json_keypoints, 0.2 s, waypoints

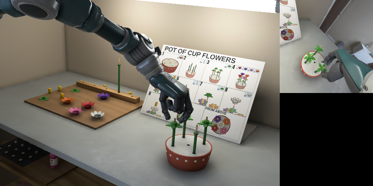R 183 -753 152, 1 -6 -100, -10 -99 6, 26, tips 15 26 124, 23 67 126, 6 67 125, -10 40 65, -21 39 60. Base. Camera -699 -898 543, 90 26 -34, 29 -96 3
{"arm": {"points": [181.6, -745.5, 272.2, 184.9, -729.8, 151.1, 180.3, -775.4, 153.8], "thumb": [14.6, 26.1, 124.1], "index": [23.1, 66.9, 125.6], "middle": [5.9, 67.2, 125.2], "ring": [-9.7, 40.1, 65.5], "little": [-21.5, 38.7, 59.6]}, "base": [0.0, 0.0, 0.000]}

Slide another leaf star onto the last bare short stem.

{"arm": {"points": [213.5, -704.6, 303.1, 216.7, -688.7, 182.0, 212.1, -734.6, 184.7], "thumb": [14.5, 26.3, 124.1], "index": [22.9, 67.5, 125.7], "middle": [5.9, 67.3, 125.2], "ring": [-9.7, 40.1, 65.9], "little": [-20.9, 39.6, 59.1]}, "base": [-0.3, -0.6, 0.000]}
